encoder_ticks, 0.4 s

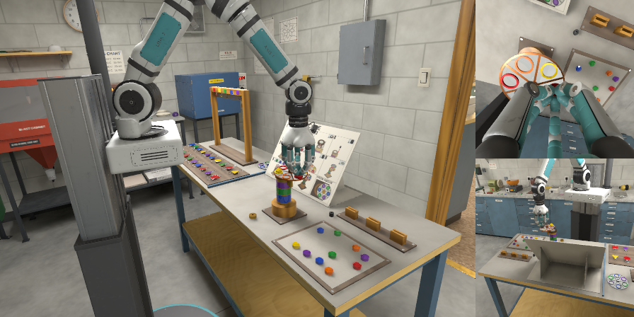R joints 14 28 115 1 36 99, 519 -110 191, 1 0 -100, -40 -92 -1, 7, tips 0 -12 146, 12 -4 145, 7 9 145, -6 9 145, -10 -4 145. Torso joints 807. Base. Camera 121 -896 535, 23 92 -32, 96 -26 -6
2205,2368,3359,2056,2461,3174,7,0,-12,146,12,-4,145,7,9,145,-6,9,145,-10,-4,145,807,0,0,2048

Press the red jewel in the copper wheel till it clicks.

2203,2389,3359,2050,2446,3180,0,0,-8,144,5,-1,142,3,4,142,-2,3,142,-4,-1,142,805,0,0,2048
